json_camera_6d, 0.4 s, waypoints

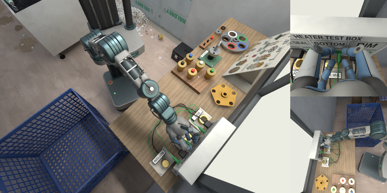R 209 221 641, 58 74 34, -79 42 44, 36, tips 0 -27 157, 26 0 157, 0 27 157, -27 0 157. Base. Camera 834, -2 -39 -92
{"arm": {"position": [0.209, 0.221, 0.641], "rotation": [-0.179, 0.529, -0.829, -0.793, 0.421, 0.440], "gripper": 0.036, "thumb": [0.000, -0.027, 0.157], "index": [0.026, 0.000, 0.157], "middle": [0.000, 0.027, 0.157], "ring": [-0.027, 0.000, 0.157]}, "base": [0.000, 0.000, 0.000]}

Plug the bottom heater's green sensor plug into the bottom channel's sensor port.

{"arm": {"position": [0.201, 0.216, 0.650], "rotation": [-0.305, 0.392, -0.868, -0.686, 0.542, 0.485], "gripper": 0.038, "thumb": [0.000, -0.028, 0.157], "index": [0.030, 0.000, 0.158], "middle": [0.000, 0.028, 0.157], "ring": [-0.028, 0.000, 0.157]}, "base": [0.000, 0.000, 0.000]}
